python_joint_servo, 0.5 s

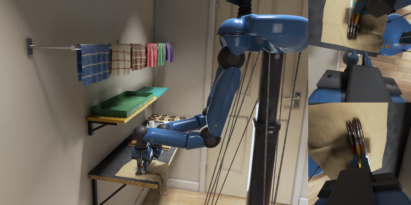R joints -40 12 74 -17 -69 -43, 494 56 792, 41 -2 -91, 91 -5 41, 12. L joints 9 5 92 20 -97 -97, 472 200 835, 4 -33 -94, -100 0 -4, 21. Torso joints 738. Base. Camera 106 1441 1468, 24 -95 -22, -97 -25 2
right.servo_j([-0.706, 0.207, 1.298, -0.301, -1.207, -0.746])
right.gripper.move(0.012)
left.servo_j([0.153, 0.084, 1.609, 0.346, -1.697, -1.687])
left.gripper.move(0.021)
torso.move(0.738)
base.move(0.000, 0.000, 0.000)

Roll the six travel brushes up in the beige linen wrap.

right.gripper.move(0.017)
